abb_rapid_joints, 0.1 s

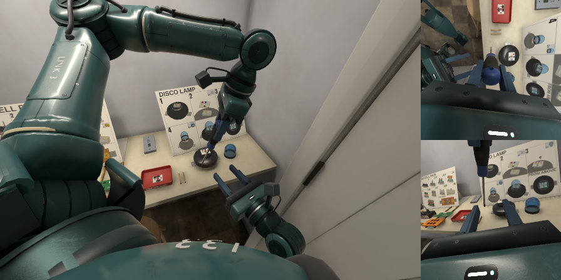R joints 6 9 -50 119 36 -28 -22, 345 154 140, 41 91 0, 91 -41 0, 50. L joints 129 38 -114 109 119 -101 10, 378 206 257, -15 28 -95, 80 59 5, 33. Torso joints 407. Base. Head 33 40. Camera 100 47 494, 64 42 -64, 55 -83 0
T_ROB_R: MoveAbsJ [6.0,8.6,-49.8,119.1,35.6,-28.1,-21.6], vmax, fine, tool0;
T_ROB_R: g_MoveTo 49.8;
T_ROB_L: MoveAbsJ [128.6,37.7,-114.2,108.9,118.7,-100.9,9.5], vmax, fine, tool0;
T_ROB_L: g_MoveTo 32.5;
Set_torso [406.5];
Set_base [0.0,0.0,0.0];
Set_head [33.4,40.1];

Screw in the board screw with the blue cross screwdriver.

T_ROB_L: MoveAbsJ [129.6,41.1,-117.3,104.2,123.0,-98.8,27.3], vmax, fine, tool0;
T_ROB_L: g_MoveTo 0.2;
